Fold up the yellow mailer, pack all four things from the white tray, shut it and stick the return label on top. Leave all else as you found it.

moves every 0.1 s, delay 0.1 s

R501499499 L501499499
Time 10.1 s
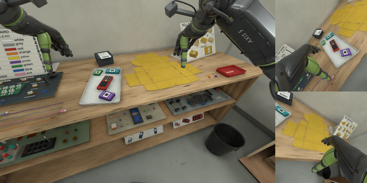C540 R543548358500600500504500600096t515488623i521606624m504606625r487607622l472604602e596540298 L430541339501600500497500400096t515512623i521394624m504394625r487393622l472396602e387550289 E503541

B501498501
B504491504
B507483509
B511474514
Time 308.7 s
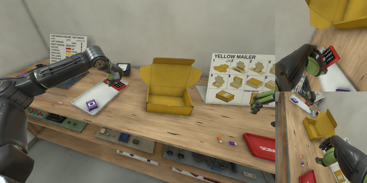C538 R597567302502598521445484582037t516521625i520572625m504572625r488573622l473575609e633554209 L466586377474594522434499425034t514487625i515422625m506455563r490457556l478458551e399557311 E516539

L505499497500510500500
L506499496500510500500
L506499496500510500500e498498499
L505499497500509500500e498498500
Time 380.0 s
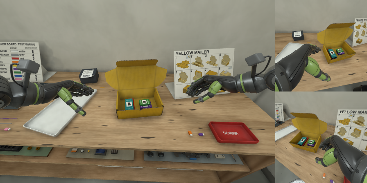C538 R554571331437577492487500599037t516521625i520572625m504572625r488573622l473575609e632555252 L450571322564577509513500401096t515512623i521394624m504394626r487394622l473398604e367556247 E498539

hold
hold
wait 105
R495493519t499499499i501501500m500501500r500501500l500502500 L497495522t500482502i500516502m500511500r500512500l500510505
R490487539 L495491544
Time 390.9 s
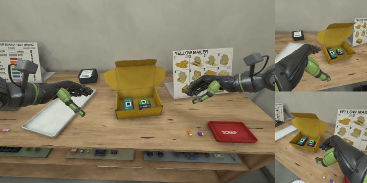C538 R553570334437577492487499599037t515521625i521572625m504573625r488573622l473575609e631556257 L450570326564576509514500401096t515509623i521398625m504396626r487396622l472399604e367556250 E498539

R488487547t500499500l500501500 L495492552t500484501i500514500m500511499r500512500l500510505
R488487546i500501500 L496491551t500488500i500509500m500511500r500512500l500511502
R489486543 L496489548t500489500i500510500m500512500r500512500l500511501
R490485541e478493537 L496488547t500493500i500510500m500512500r500512500l500506500e517497535
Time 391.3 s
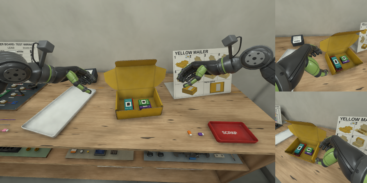C538 R548565351437577491486500599039t515520624i521574625m504573625r487574622l473576609e625556271 L448567345564577508513499401064t515491624i521414626m504410625r487411622l472413609e372557262 E498539

R490484541 L497488548t500496500i500504500m500506500r500505500l500505500e519495534
R489484541 L497488549t500498500i500503500m500505500r500505500
R489487542 L497489549i500502500m500501500
R489489543 L497489544t501489499i500508499m500503499
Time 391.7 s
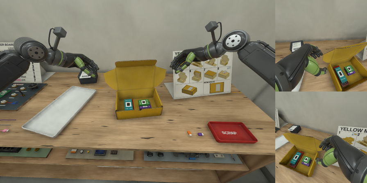C538 R543559370437577491486500599039t515520625i521574625m504573625r487574622l473576609e614553288 L446563367564576508513499401049t515485624i521421626m504420625r487420622l472420609e380556277 E498539

R489494544 L498491526t501497500i500503500m500502500
R489499540 L499496507t500501500i500499500
R493500523 Li500496500
R498499506 L500498498
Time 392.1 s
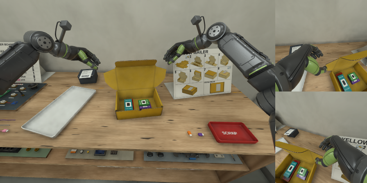C539 R538558388437577491486501599039t515520625i521574625m504573625r487574622l473576609e598550301 L446560377564576508513500401044t515482624i521424626m504422625r487422622l472420609e388555285 E498539

hold
Lt500501500
hold
hold
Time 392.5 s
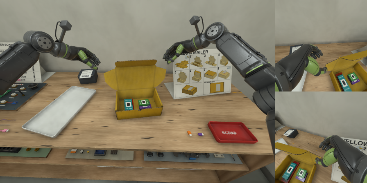C538 R538558389437577492487500599039t515520625i521574625m504573625r487574622l473576609e596550302 L446560377564576509514500401047t515484624i521422625m504422625r487422622l472420609e387555286 E498539

R498509499500500501500t500501500r500498500l500497500 L507508500
R496519498t500507499i500497500m500499500 L515516501
R495524498t500503500m500498500 L519520502
R495523498t500508499i500496500 L518520501500500499500e504507504
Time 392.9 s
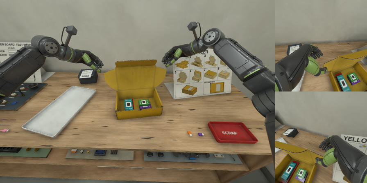C538 R537564389436576491487500599035t515523624i521573625m504573625r488572622l473574609e597552302 L450565378564577509514500401047t515484624i521422625m504422625r487422622l472420609e388556286 E498539

R495523497500501501500t500499500i500499500m500501500e505510497 L516519501e504506504
R495521497m500499500 L514517501
R496512497i500501500 L510510500
R499504498 L503503499
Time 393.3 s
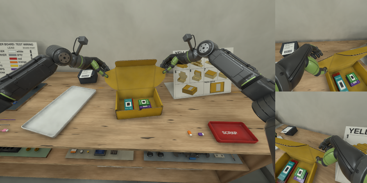C539 R535573388435576492487500599033t515524624i521571625m504572625r488572622l473574609e599557301 L457573378565576508513500401047t515484624i521422625m504422625r487422622l472420609e390559288 E498539

R500499499
hold
hold
L500499499
Rt500504500i500495500m500496500r500495500l500495500 Lt500495500i500505500m500505500r500505500l500506500
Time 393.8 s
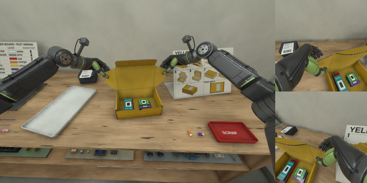C539 R535574388435576492487500599033t515523624i521571625m504571625r488572622l473574609e599557301 L457573378565576509514500401047t515484624i521422625m504422625r487422622l472420609e390559288 E498539

hold
Rt500504500i500495500m500496500r500495500l500495500 Lt500495500i500505500m500505500r500505500l500505500
Rt500503500i500495500m500496500r500495500l500495500 Lt500496500i500505500m500505500r500505500l500505500
Rt500503500i500495500m500496500r500495500l500495500 Lt500496500i500504500m500505500r500505500l500505500
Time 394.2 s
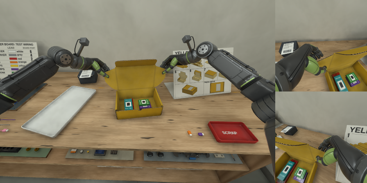C539 R535574388435576492487500599025t515527624i521566625m504567625r488567622l473568609e599557301 L457574378565576509514500401037t515479624i521428625m504427625r487427622l472426609e390559288 E498539

Rt500503500i500495500m500496500r500495500l500495500 Lt500496500i500504500m500505500r500505500l500505500
Rt500504500i500494500m500496500r500495500l500495500 Lt500496500i500504500m500505500r500505500l500505500
Ri500495500m500496500r500495500l500496500 Lt500496500i500504500m500505500r500505500l500505500
Rt499504500i500494500m500496500r500495500l500495500 Lt500496500i500505500m500505500r500505500l500505500
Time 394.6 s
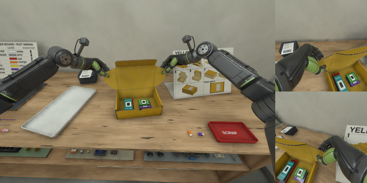C539 R535574388435576492487500599015t516531624i521559626m504562625r488560622l473562609e599557301 L457574378565576509514500401026t515475624i521433625m504434625r488434622l472432609e390559288 E498539

Rt499504500i500494500m500495500r500495500l500495500 Lt500495500i500505500m500505500r500505500l500505500
Rt500504500i500494500m500495500r500495500l500495500 Lt500495500i500505500m500505500r500505500l500505500
Rt500504500i500499499m500495500r500495500l500495500 Lt500495500i500505500m500505500r500505500l500505500
Rt500504500m500495500r500496500 Lt500495500i500505500m500505500r500506500l501505500
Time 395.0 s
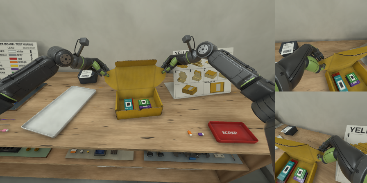C539 R535574388435576492487500599004t515536624i521553626m504555625r487553622l473555609e599557301 L457574378565576509514500401013t515468625i521440625m504441626r487440622l472439609e390559288 E498539

Rt500504500m500495500 Lt500495500i500505500m500505500r500506500l501505500
Rt500505500 Lt500495500i500505500m500506500r500506500l500505500
Rt501513495i499493498m500497498r500497500l500497500 Lt500495500i500505500m500506500r500505500l500505500
Rt503527487i499485494m501494496 Lt500495500i500505500l500503500
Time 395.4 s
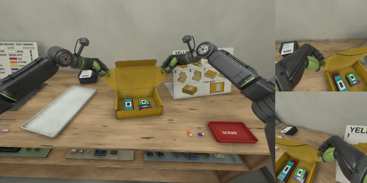C539 R535574388435576492487500599000t515538625i521555625m504552626r487552622l473553609e599557301 L457573378565576509514500401003t515463625i521445626m504446626r487447622l472445609e390559288 E498539

Rt505537478i498480490m501490493r501493497 Lt500499499i500502499m500501499r500504500l500504500
Rt505535480r502492496 Lt501484494i499507497m500504497r500504499l500504500
Rt505535480i497480490m501489494r502492496l500499500 Lt503470485i499514493m500508495
Lt505461478i498520490m501511494r501506497
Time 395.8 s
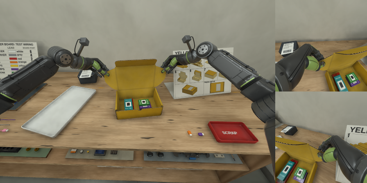C539 R535574388435576492487500599000t516541623i522553625m504552624r488550622l473550609e599557301 L457574378565576509514500401000t515461624i521447625m504448625r487450622l472450609e390559288 E498539

Ri497479490r501494497 Lt505463479
Lr502506497
Lm499511494
hold
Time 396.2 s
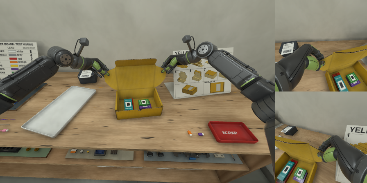C539 R535574388435576492487500599000t516541623i522553625m506552625r488550622l473550609e600557301 L457574378564576509514500401000t517460624i522448625m507449625r488451622l472451609e390559288 E498539

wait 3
R500498498
L500498498
hold
L500498499
hold
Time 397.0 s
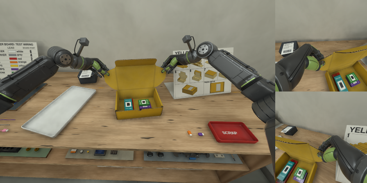C539 R535574388435576492487500599000t516541623i522553625m506552625r488550622l473550609e600557301 L457573378564576509514500401000t516460624i522447625m504449625r488451622l472451609e390559288 E498539

hold
hold
Le504509503
Le508518506
Lt503464480i497521489m500510495e510523506
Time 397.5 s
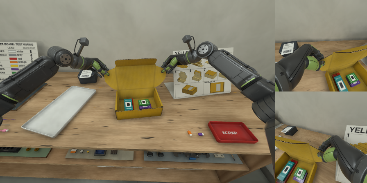C539 R535574388435576492487500599000t516541623i522553625m506552625r488550622l473550609e600557301 L457573378564576509513500401000t516460624i522447625m504449625r488451622l472451609e390561288 E498539

Le512523507
Rt503534481m499490495r501494497 Le513521507
Le515522507
Le516520507
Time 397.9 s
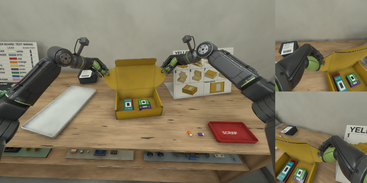C539 R535574388435576492487500599000t516541623i522553625m505552625r488550622l473550609e600557301 L457573378565576509513500401000t515460624i520447625m502449625r488451622l472451609e395571290 E498539

Le517519507
Le519519507
Le522519508
Le524517508
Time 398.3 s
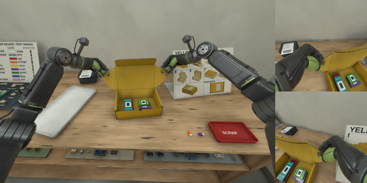C539 R535574388435576492487500599000t516541623i522553625m504551625r488549622l473550609e600557301 L457573378565576509513500401000t516459624i520447625m502449625r488451622l472451609e404582294 E498539

Le524516507
R500498497500506500500 L501499496500495500500e524519505
R501498495500513499500 L504500492499488500500t504465480m503511494e511514499
R500496492501517500500 L504498489500483500500
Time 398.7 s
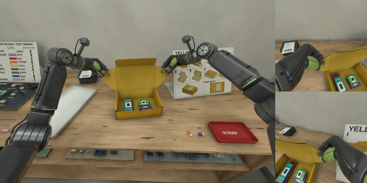C539 R535574387435576498497500600000t516541624i522553625m504551625r488550622l473550609e602556298 L458573377564576514522499402000t516459624i520447625m504449625r488451622l472451609e411589294 E498539

R499497490501518501500 L504499488500482499500
R498499489500518502500 L505499489500482498500t503465480m497509495
R497499490500518502500 L506500490500482498500
R496500489500518502500 L507500490501482498500
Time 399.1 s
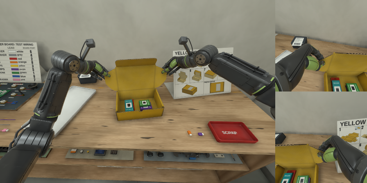C538 R535573385435575515521499598000t516540624i522553625m504551625r488550622l473550609e607555295 L459573374560575529545499411000t516460624i520448625m505449625r488451622l472451609e412592293 E498539

R495500489500519502500 L507501490501481499500m501510494
R493500490500519502500 L508501491500481499500
R492500490500518502500 L510502491500482498500
R490500491500518502500e491495508 L511502492501482498500
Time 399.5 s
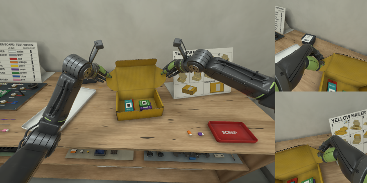C538 R534573382441573533547498588000t516540624i522553625m504551625r488550622l473550609e608554294 L461573371550573547568500427000t515460624i520447625m505449625r488451622l472451609e416594295 E498539

R489500491500519502500i497478488m500491495 L512502493501482498500
R488501491500518502500 L514502494501483498500
R486501491501516502500 L515502495501484499500
R485501493501515502500 L516502497501485499500
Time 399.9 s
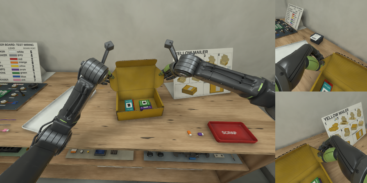C538 R531573379450571549569499572000t516540624i522553625m503551624r488548621l473550609e603553298 L465573369537571560586500448000t516460624i520447625m505449624r488452621l472451609e424595298 E498539

R483501494501514502500t503534481m502493497r500497498 L517502498502487499500m500509496r500502499e529502505
R482501495501513502500 L518502500502488499500e550515498
R481501496502513502500i497476487r500499500 L519502501502488499500e558517494
R485503492504508502500 L517504496505492500500e536515491
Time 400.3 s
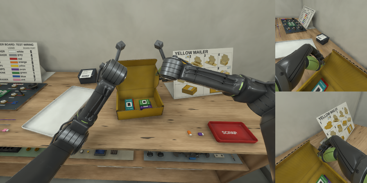C538 R525573377463568563586499552000t517541624i522555626m505552625r488546619l473550609e591552306 L471573368521568570596499471000t517460624i520446626m506448625r488454620l472451609e445598298 E498539

R490505485508502501500t501534481i497474486m500491495r500501501 L512506488509498501500
R493507483511499501500t500533481r500499500 L509508485511502501500
R494508484512497502500e507511497 L508509487513503501500
R494511483514497502500e508512496 L508512485515503501500t501466481i499524488m499511495r500501500e494513489
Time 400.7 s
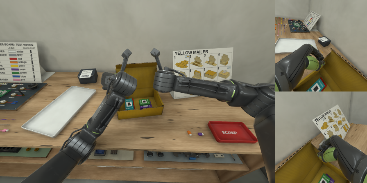C538 R525575372465557575588493547000t517541623i521556626m504552625r488545620l473550609e593556305 L473575363516556581597506476000t518459624i520445626m506448625r488454620l472451609e445606293 E498539

R495515480516497502500e507522495 L508515482517503502500e483526477
R495519478517497502500e506533494 L507519480518504502500e481528470
R494521478517497502500e504538493 L507522481518504502500e478525469
R495523481516497502500t499533482i498474487m500491496r500498499e502540491 L506524483517503503500t500466481r500502499
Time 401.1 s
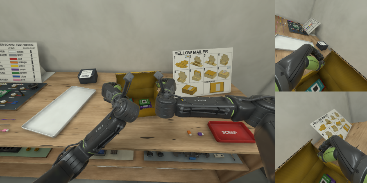C538 R526580365463537586588484544000t517541623i521556626m504552625r488545620l473550609e595564304 L473580357515536592597514479000t518459624i521445626m505448626r488455620l472451609e439614285 E498539

R496524484515497502500e502538489 L505525486515503503500
R496522488513497501500e502533489 L505523490512504502500
R496519491510497500500e501528489 L505520493509504502500
R496516494507497500500e501522490 L504517495507503501500
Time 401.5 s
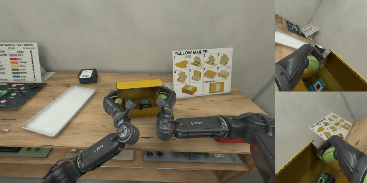C538 R527588359462513591588476540000t516541623i521556626m503552625r488545620l473550609e596582298 L474589351515513598596523482000t517459624i521445626m505448626r488455620l472451609e429622273 E498539

R496514496504498500500e500518492 L504515497505502501500
R496511498501498499500e499511495 L504511498
Rt500532482i498472485e499504498 L503506500499503501500t499466481r501503499
Rl499499499 Lm500511494l501502499
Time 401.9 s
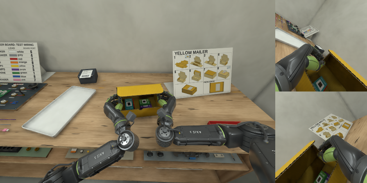C538 R527591358461507592589475539000t516541624i521556626m503551625r488545620l474550609e596587296 L474592350515507599596524484000t517459624i521445626m505448626r488455620l473451609e428623271 E498539

Ri498473486
Rt499530485i498477489m501493496l499499500
Rt499514494i499489496m501497498r500499500
Rt500499500i500501500m500501500r500501500l500501500
Rt500498500i500502500m500503500r500503500l499502500
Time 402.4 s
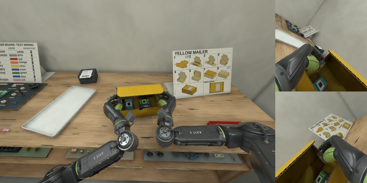C538 R527591358461507592588475539000t516540624i521556626m504551625r488545620l474549609e597587296 L474592350515507599596524484000t517460624i521445625m506448626r488455620l473452608e427623271 E498539

Rt499496500i500504500m499505500r500505500l499504500 Lt498466481r501503498l499500500
Rt499487500i500511499m500516500r499517502l498521501
Rt499481500i499517499m500515500r499521502l499524500
Rt499486500i499516498m501515500r500516501l499522499
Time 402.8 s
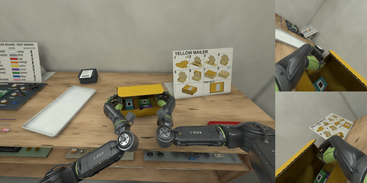C538 R527592358460508591588475541011t516535624i521563626m503558625r487551620l474557609e597587296 L474592350515508599596524483000t517460624i521446625m506448626r489455620l473452608e427623271 E498539

Ri500512498r501510500l500510498
Ri500501499r501506500l499502500
Ri501495501r500506500l499498500
Rl500498501
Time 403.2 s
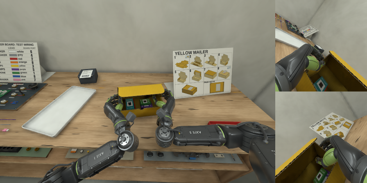C538 R526592358460509591588475541040t515521624i521579624m504573625r488569621l473577608e597587296 L475592350516508598595524483000t517460624i521446625m506448626r489455620l473452608e428623270 E498539

Ri500496501
hold
hold
R507496487499499499500t500491500i500509500m500509500r500509500l500509500e511505489
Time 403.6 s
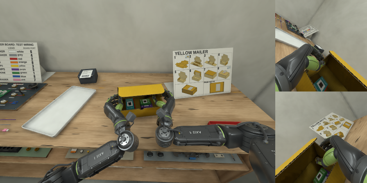C538 R526592358460509591588475541037t515521624i521573625m504573625r487573621l473575609e597587296 L475592350516508598595524483000t517460624i521446625m506448626r489455620l472452608e428623270 E498539

R515493477497497497500t500479500i500524499m500520500r500521500l500520497e523507478
R519487482493495494500t500478501i500522500m500521501r500521500l500520497e530498475
R518482492491492492500t500485500m500514500r500514500e532486476
R518478498490491491500i500503500m500506500e533476477 Lt498466482i498522489r500504497
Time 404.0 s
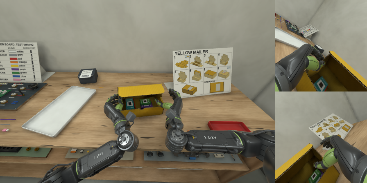C538 R533588351454521586582472550081t515499625i521596625m504594626r487595622l472596606e609586286 L475592350516508598595525483000t517460624i521446625m506448626r489455620l472452608e427623271 E498539

R518476500489490490500
R518475501489490489500
R518476502489490490500
R516477501488490490500
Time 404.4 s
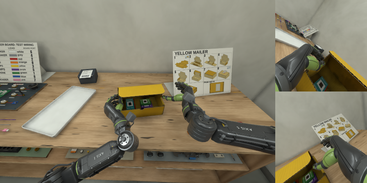C538 R541579351447543573568470567083t515498624i521596625m504596626r487596622l473595607e621571276 L475592350516508598595524483000t517460624i522446625m506448626r488456619l472452608e427623271 E498539

R512478500488490490500
R501481500488490490500
R489485501488490490500
R481487501488490489500
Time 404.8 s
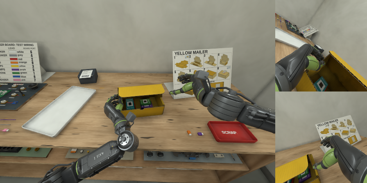C538 R543572351445560558555473579083t515498624i521596625m504596626r487596622l473595607e625562272 L475592350516508598595525483000t517460624i522446625m506448626r488456619l472452608e427623271 E498539

R478489501489491489500
R476489501489490490500
R476489501488490490500 Lt497466481m499511494r502504498
R476489501488490489500e480481526
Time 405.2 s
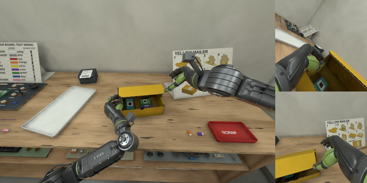C538 R534568351449577538538481591083t515498624i521596625m504596626r487596622l473595607e619557282 L475592350516508598595524483000t517460624i522446625m506448626r488456619l472452608e427623271 E498539

R476490501488490489500e478480525
R477490501489491490500e475481524 Lr500502498
R477490501489491490500
R476492503488490490500
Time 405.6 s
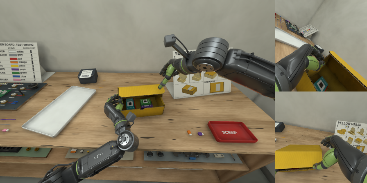C538 R523563350460591513520495598083t515498624i521596625m504596626r487596622l473595607e606546295 L475592350516508598595524483000t516460624i522446625m506449626r489455619l472452608e427623271 E498539

R475495504488490490500
R474501506489490490500
R473505508489490490500
R472507509489490489500
